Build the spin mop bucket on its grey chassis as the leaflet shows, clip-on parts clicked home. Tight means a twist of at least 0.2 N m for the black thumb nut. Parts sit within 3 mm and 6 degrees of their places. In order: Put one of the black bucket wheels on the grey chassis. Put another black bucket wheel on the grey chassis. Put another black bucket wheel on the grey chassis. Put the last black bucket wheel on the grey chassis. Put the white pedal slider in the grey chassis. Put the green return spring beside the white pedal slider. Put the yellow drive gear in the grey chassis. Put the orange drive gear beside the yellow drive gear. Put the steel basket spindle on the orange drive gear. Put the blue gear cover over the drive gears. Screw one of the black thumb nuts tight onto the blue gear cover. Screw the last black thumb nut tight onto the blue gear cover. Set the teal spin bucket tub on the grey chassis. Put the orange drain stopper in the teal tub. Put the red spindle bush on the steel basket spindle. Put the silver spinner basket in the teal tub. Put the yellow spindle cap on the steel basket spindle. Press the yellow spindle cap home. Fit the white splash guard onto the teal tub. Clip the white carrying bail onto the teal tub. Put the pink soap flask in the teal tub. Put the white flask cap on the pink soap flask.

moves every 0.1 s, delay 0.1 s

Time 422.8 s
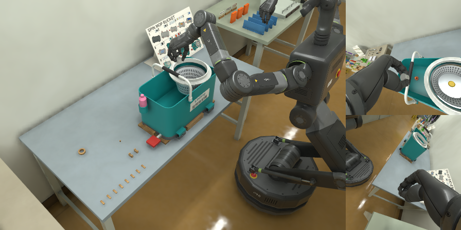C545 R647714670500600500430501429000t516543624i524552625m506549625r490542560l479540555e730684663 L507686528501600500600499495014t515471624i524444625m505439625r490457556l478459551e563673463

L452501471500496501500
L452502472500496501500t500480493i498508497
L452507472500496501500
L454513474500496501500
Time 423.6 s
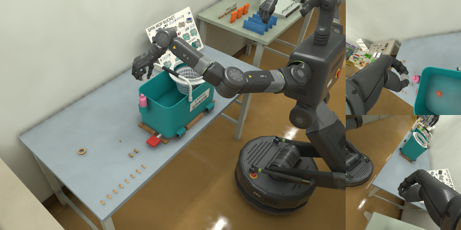C545 R647714670500600500430501429000t516543624i524552625m506549625r490542560l479540555e730684663 L470696506502600500600498505014t514470624i524444625m505438625r490457556l478459551e559674470

L497521498500499501500
L501509500
hold
L502498501
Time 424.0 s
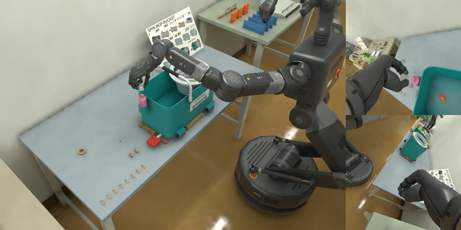C545 R647714670500600500430501429000t516543624i524552625m506549625r490542560l479540555e730685663 L467705504501600500600499507014t514470624i524444625m505438626r490457556l478459551e558678469

hold
L501500501
L501508501
L501517501
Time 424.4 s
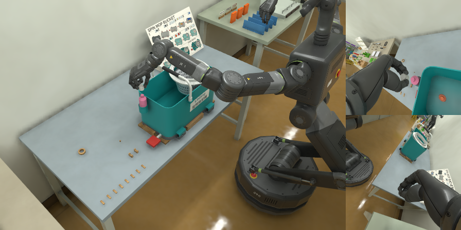C545 R647714670500600500430501429000t516543624i524552625m506549625r490542560l479540555e730685663 L467705504501600500600499507014t514470624i524444625m505438626r490457556l478459551e558678469

L501519500
L501514500
L502509500
L502507500
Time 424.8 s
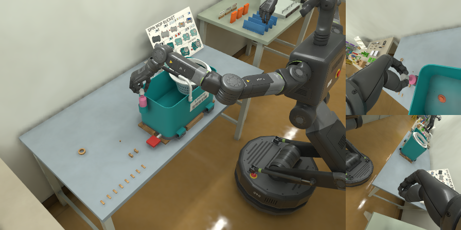C545 R647714670500600500430501429000t516543624i524552625m506549625r490542560l479540555e730685663 L467712505501600500600499507014t514470624i524444625m505438626r490457556l478459551e559681468

L501506500
L501506500
hold
hold
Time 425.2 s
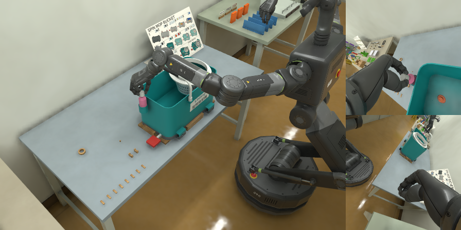C545 R647714670500600500430501429000t516543624i524552625m506549625r490542560l479540555e730684663 L467715505501600500600499507014t513470624i524445625m505438625r490457556l478459551e559682467

Lt503480494m501513494
hold
hold
L501499500
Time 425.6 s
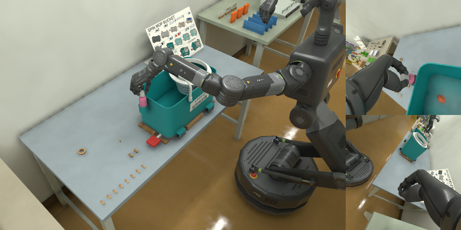C545 R647714670500600500430501429000t516543624i524552625m506549625r490542560l479540555e730685663 L468715505500600500600500507014t513471624i524445625m507438625r490457556l478459551e559682467

L501495500
L500493500
L501491500t504479493i498507497
hold
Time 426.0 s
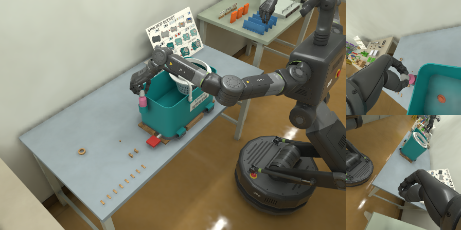C545 R647714670501600500430501429000t516543624i524552625m506549625r490542560l479540555e730685663 L467714505501600500600499507014t513471624i524445625m507438625r490457556l478459551e559681467

L502498499
Lt503482495i498505498m498511495
Lt503486496i498504499m499510496
hold
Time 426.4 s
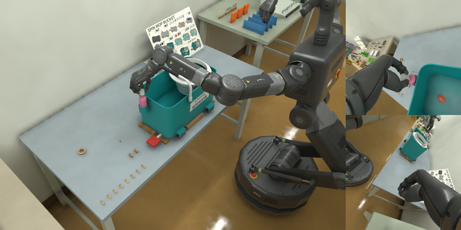C545 R647714670500600500430501429000t516543624i524552625m506549625r490542560l479540555e730685663 L468713505501600500600499507014t514471624i524444625m507438625r490457556l478459551e559681467

L501498500
Lt501486496i499506498
L500498501498500498500
L500499503496500497500
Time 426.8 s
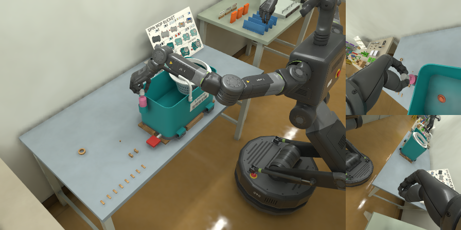C545 R647714670500600500430501429000t516543624i524552625m506549625r490542560l479540555e730685663 L467713505501600500600499507015t516471624i523443626m507438625r490457556l478459551e559681467

L500502503496500498500
L501505501
L501507499
L501506499
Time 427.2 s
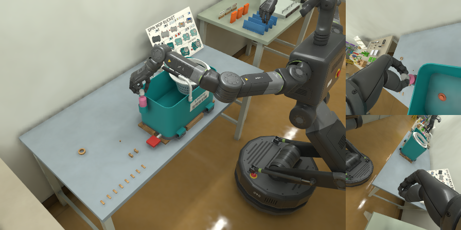C545 R647714670500600500430501429000t516543624i524552625m506549625r490542560l479540555e730685663 L467714506504600496600496507015t516471624i524443626m507438625r490457556l478459551e557680471

hold
hold
hold
hold
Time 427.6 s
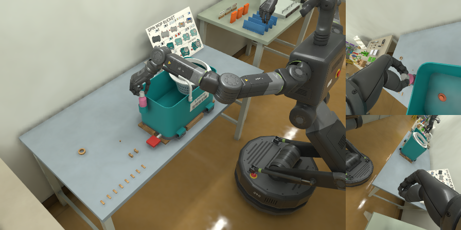C545 R647714670500600500430501429000t516543624i524552625m506549625r490542560l479540555e730685663 L467716506504600496600497507015t516471624i524443626m507438625r490457556l478459551e557681470

hold
L502498500
L503498500
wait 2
Lt500486496
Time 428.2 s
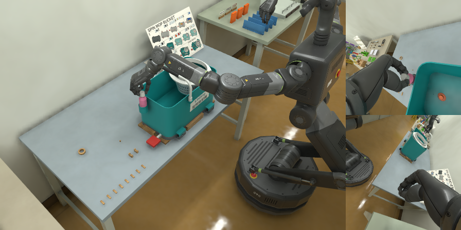C545 R647714670500600500430501429000t516543624i524552625m506549625r490542560l479540555e730685663 L468716506504600496600497507015t516471624i524443626m507438625r490457556l478459551e558681470

hold
L501499500t500489498i499504499m499508497
L501502500t500496499i500501499m500503499
L501504500t501500500i500499500m500499500
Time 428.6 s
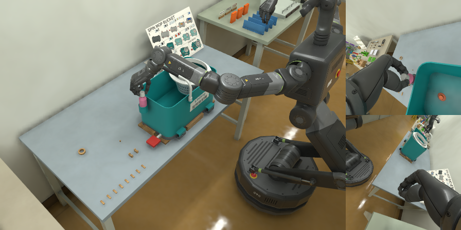C545 R647714670500600500430501429000t516543624i524552625m506549625r490542560l479540555e730685663 L467716506504600496600497507015t515471624i524443626m506438626r490457556l478459551e558681470

Lt501501500i500498500
L501500500t501501499i500498500m500498499
Lt500502500i500497500m500498500
L501498500t500505500i500492500m500494500r500501501l500501501
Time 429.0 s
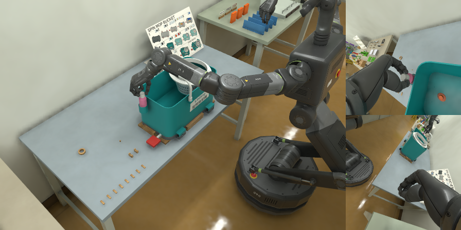C545 R647714670500600500430501429000t516543624i524552625m506549625r490542560l479540555e730685663 L467717506504600496600497507019t516473624i524441626m507436625r490457556l478459551e558682469

L501492500t500506500i500488500m500493500r500501502l501503503
L501485500t500503500i500491500m500495500r500502506l500501504
L501484500t499500500r500501504l500501503e500492505
L502488499r500501507l500500505e499493503
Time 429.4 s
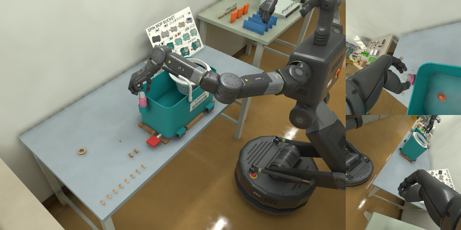C545 R647714670500600500430501429000t516543624i524552625m506549625r490542560l479540555e730685663 L467714506504600496600497507033t516478624i524430626m507429625r490459560l478461554e557681470

L502493499r500501505e499495502
Lr500501503l501500504
L501499500500500500500r500500502
L501499500r500500501
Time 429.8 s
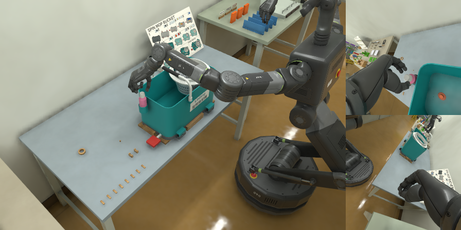C545 R647714670500600500430501429000t516543624i524552625m506549625r490542560l479540555e730684663 L468712506504600496600496507032t515477624i524430626m507429625r490460565l479461559e558679471

hold
L499498499t500499500i499501500m500501500
Rt500502499 L497498498501500501500t501494499i499504499m499503499r500500499l500500499
L495499498502500502500t500498500i500503500m500503500r499500500l500500501
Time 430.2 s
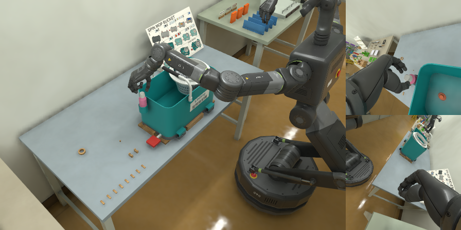C545 R647714670500600500430501429000t516542624i524552625m506549625r490542560l479540555e730684663 L467712505504600496600496507031t515476624i524430626m507430625r490460566l479461559e557679471

L493499497503500502500t500496500i500502500m500502500r499500500l501500500
Rt500503499 L493499497503500502500t500490498i500505499m500505499r500500498l500500498
L494499497502500502500t500499500i500501500m500501500r501500500l501500500
L496500498t500494498i500504499m500504498r500500499l500500499
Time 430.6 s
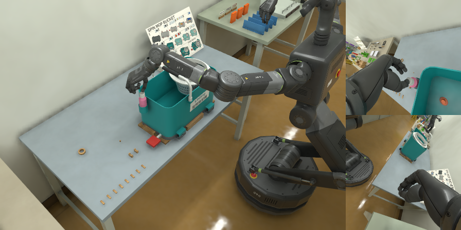C545 R647714670500600500430501429000t516542624i524552625m506549625r490542560l479540555e730684663 L464712505501600500600499507018t515468623i524435625m506434625r490460565l479461558e557679471

L499501499t500505502i500498501m500499501r500500501l500500501
L501502500t500504501r500500501
L501504499m500498501
L501506499
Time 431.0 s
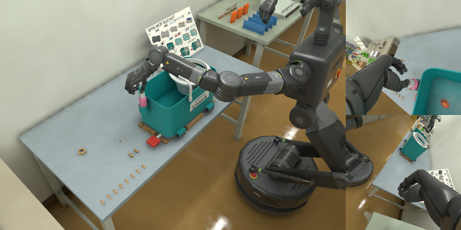C545 R647714670500600500430501429000t516542624i524552625m506549625r490542560l479540555e730684663 L463713504500600500600500507022t515471624i524434626m506434625r490460566l479461559e557680472

L501509499
L501511499t500504501
L500514499
L499516498t500506502
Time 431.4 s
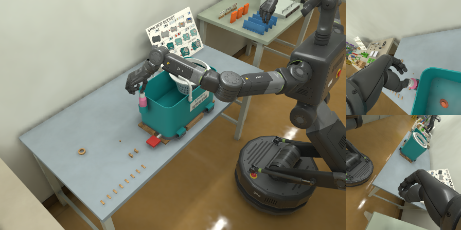C545 R647714670500600500430500429000t516542624i524552625m506549625r490542560l479540555e730684663 L464714505500600501600500507020t515469623i524434626m506434625r490460566l479461559e557680471

L499519497t500507502
L499520497t501509502
Lt501510503
Lt502512503
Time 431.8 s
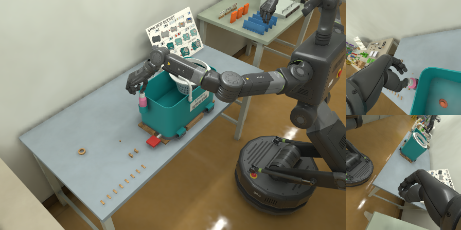C545 R648714670500600500430500429000t516542624i524552625m506549625r490542560l479540555e730684663 L464714505500600502600500506018t514467622i524434626m506434625r490460566l479461559e557681471

Lt502513504
Lt502514504
Lt502515504
L498521497t503516504
L498523497t503517504
L498524497t503518504
Lt503519503
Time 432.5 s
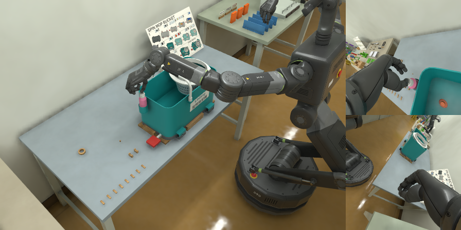C545 R648714670500600500430500429000t516542624i524552625m506549625r490542560l479540555e730684663 L464714505500600502600500506019t514468623i524434626m506434625r490460566l479461559e557681471

Rt500504499 Lt504520503
Lt504521503
Lt504522503
Lt504522503
Lt504523503
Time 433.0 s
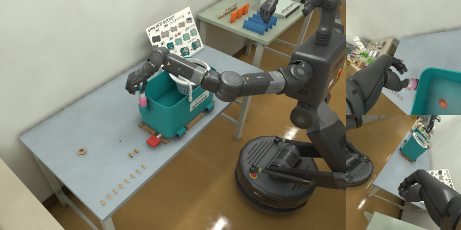C545 R648714670500600500430500429000t516543624i524552625m506549625r490542560l479540555e730684663 L464714505500600502600500506020t514469624i524434626m506434625r490460566l479461559e557681472

Rt500503499 L499525498t504524503
L499527498
L499529498t505525502
L500531498t505526502
L499532498t506526502
Lt506527503
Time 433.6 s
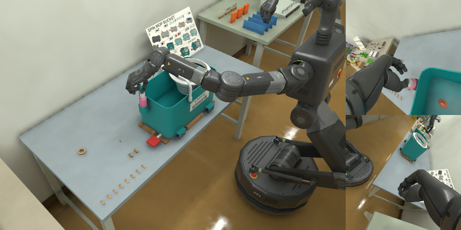C545 R648714670500600500430500429000t516543624i524552625m506549625r490542560l479540555e730684663 L464714505500600502600500506020t514469623i524434626m506434625r490460566l479461559e557681472

L495503500500500499500t506530503i500498500m500498500
Lt507530503
Lt506525501
Lt498491500
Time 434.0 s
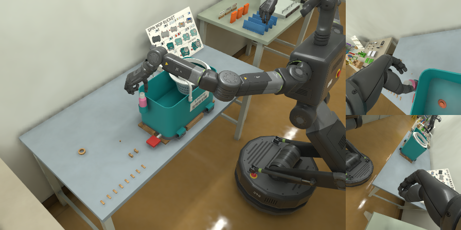C545 R646714670501600500430501429000t516543624i524552625m506549625r490542560l479540555e730685663 L462715506502600502600498506048t520495626i524432626m506432625r490460566l479461559e556681473

L504495499t495480499
Lt495480499
L501499500500500501500t497488499
Lt498492499
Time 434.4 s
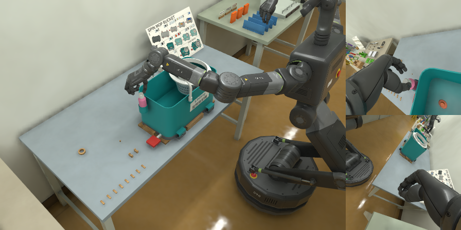C545 R647713670500600501430501429000t516543624i524552625m506549625r490542560l479540555e730684663 L463714505500600503600499506033t517480625i524432626m506432625r490460566l479461559e557681471

L501502499t498498499i500495500m500495500
L504503498t498498498
L507504496499500500500
L509505495498500501500
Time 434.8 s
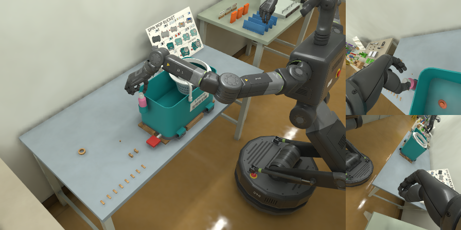C545 R647714670500600500430501429000t516543624i524552625m506549625r490542560l479540555e730684663 L464715506500600502600500506036t516479624i524427626m506427625r490460566l479461559e557681470

L510505496t498500500
L508504496
L506501498t500501501
hold
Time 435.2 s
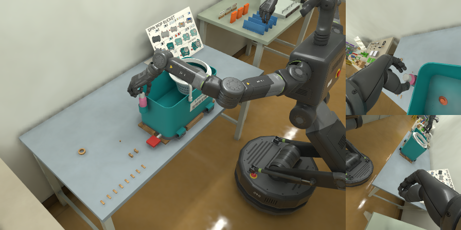C545 R647714670500600500430501429000t516543624i524552625m506549625r490542560l479540555e730684663 L467717504499600501600501506037t514479624i524427626m506427625r490460566l479461559e559683466

hold
hold
R501500500 L502500502499500500500t501495500i500506500m500505500
L504501503
Lt501495500i500506500m500505500
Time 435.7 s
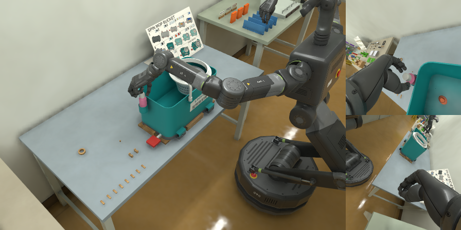C545 R647714670500600500430501429000t516543624i524552625m506549625r490542560l479540555e730684663 L467717504499600500600501506035t514478624i524428626m506428625r490460566l479461559e559683465

Lt500495500i500506500m500505500
L501499500t500496500i500506500m500505500
Lt500496500i500506500m500505500
Lt500496500i500507500m500505500
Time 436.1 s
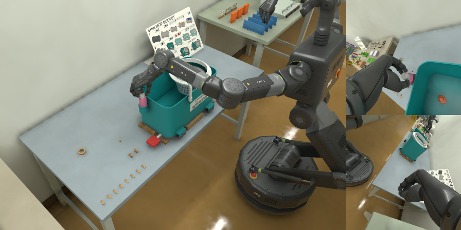C545 R647714670500600500430501429000t516543624i524552625m506549625r490542560l479540555e730684663 L468718505499600500600501506021t515472625i524436626m506435625r490460566l479461559e559683465

Lt500501500i500501499m500505500
Lt500495498i499504498m500502499
Lt501486496i499506497m500504497r500500498l500500498
Lt502480494i499509498m499506497r500500497l501500497
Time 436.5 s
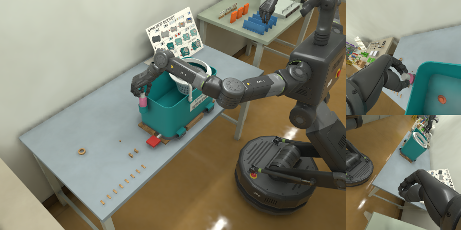C545 R647714670500600500430501429000t516543624i524552625m506549625r490542560l479540555e730684663 L468718505499600500600501506019t515473625i524439625m506439626r490460566l479461559e559683465

Lt502484496i499507498m499505498r500500497
Lt502486496i498508498m500506498r500500497l501499497
L501497500r500500497
L501495500r500500497l500500498
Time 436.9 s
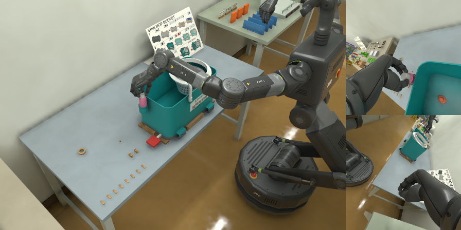C545 R647714670500600500430501429000t516543624i524552625m506549625r490542560l479540555e730684663 L468718505499600500600501506016t515470624i524439626m506438625r490460563l479461556e559683465

L501494500t501486496r500500497l500500498
L501495500
L501496500t501485496i499509497m499507497r500499497l500499498
Ll500499498
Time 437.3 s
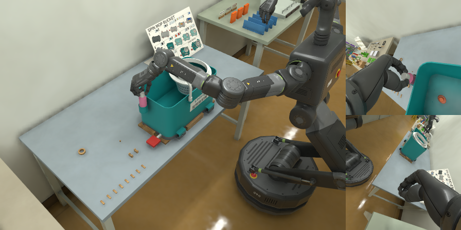C545 R647714670500600500430501429000t516543624i524552625m506549625r490542560l479540555e730684663 L468716505499600500600501506016t515470624i524439626m507438625r490460559l479460553e559683465

hold
Lt502484495r499499499l500499499
hold
hold
L501501499r500498499
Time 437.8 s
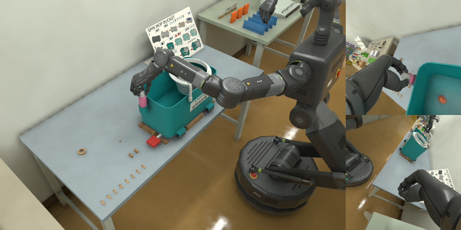C545 R647714670500600500430501429000t516543624i524552625m506549625r490542560l479540555e730684663 L468716505499600500600501506016t515470624i524440626m506438625r490458557l478458551e559683466

L501503499
L501503499
L501502500
hold
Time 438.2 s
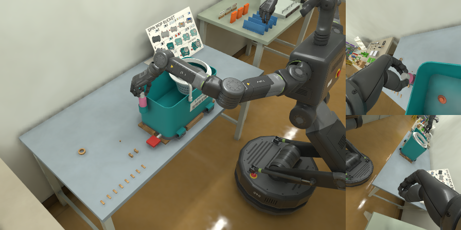C545 R647714670500600500430501429000t516543624i524552625m506549625r490542560l479540555e730684663 L468717505499600500600501506016t515470624i524440626m506438625r490457556l478458551e559683465

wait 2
Lt501492498i499505499m500504499
Lt501500500i500501500m500501500
Lt500501500i500499500m500499500
Lt500501500i500498500m500498500
Lt500501500i500497500m500497500
L502498500t500502500i500497500m500497500
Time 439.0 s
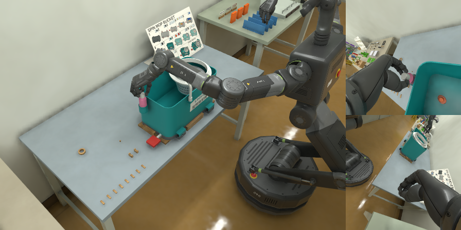C545 R647714670500600500430501429000t516543624i524552625m506549625r490542560l479540555e730684663 L468718505499600500600501506020t515472624i525438626m506436625r490457556l478458551e559683465

L502494500t500508500i500490500m500492500r500502504l500501503
L501489499t500506500r500501503
L501488500i499494500r500502507l501502506
L501490500i499498499r500500504
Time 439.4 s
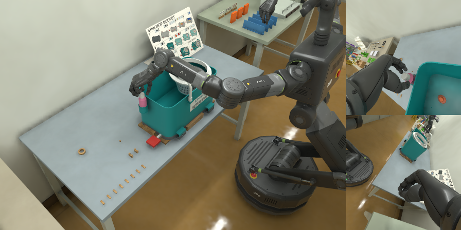C545 R647714670500600500430501429000t516543624i524552625m506549625r490542560l479540555e730684663 L468716505499600500600501506033t515478625i525429626m506429625r490458559l478459553e559683465

Lr500500504l500500503
Lr500500502l500500502
Lr500500502l500500502
hold
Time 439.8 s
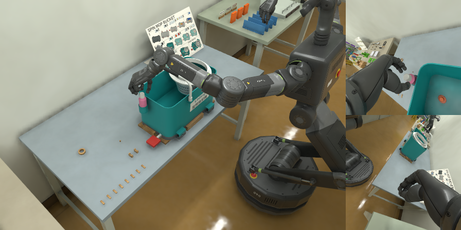C545 R647714670500600500430501429000t516543624i524552625m506549625r490542560l479540555e730684663 L468714505499600500600501506036t515479624i524427625m506428625r490459564l478461559e559682466

Lr500501501
L502492500r500501501
L504480501
L511468503500501500500e502487501
L521462506500503500500
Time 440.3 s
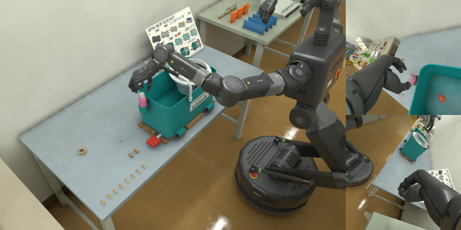C545 R647714670501600500430501429000t516543624i524552625m506549625r490542560l479540555e730684663 L469709505499600500600501506036t515479624i524427625m506428625r490460566l478461559e559681466

L533465509500508500500
L541474511500513500500
L545483511500517500500
L545489512500519500500
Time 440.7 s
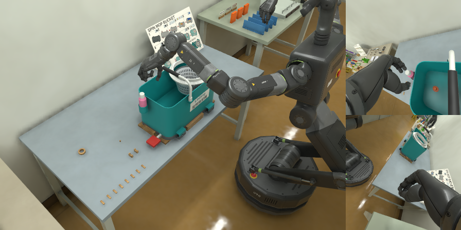C545 R647714670500600500430501429000t516543624i524552625m506549625r490542560l479540555e730684663 L482697509499600500600501493036t515479624i524427625m506427625r490460566l478461559e562679461

L544495512500519499500
L544498513500519499500
L544501512500519499500
L544503512500519499500
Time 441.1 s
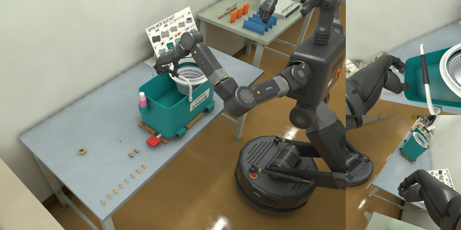C545 R647714670500600500430501429000t516543624i524552625m506549625r490542560l479540555e730684663 L499695514499600500595501467036t515479624i524427625m506427625r490460566l478461559e567683453

L545509512500518499500
L545517513500518499500
L540524511501515499500
L532530509
